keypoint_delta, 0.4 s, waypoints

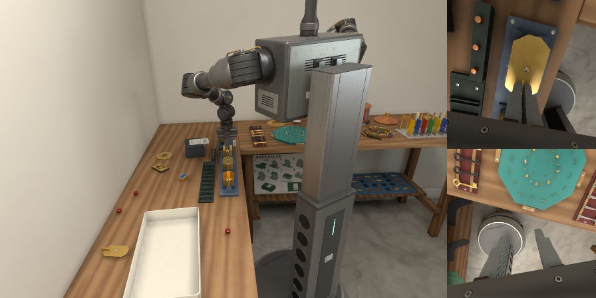R 411 479 1592, 0 100 0, 88 0 48, 40. L -7 683 1430, 0 100 3, 100 0 0, 2. Base. Camera 762, -2 43 90, 100 4 0

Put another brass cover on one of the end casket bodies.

R500500500500500499500500500 L500504500513500501487500501 B500500499
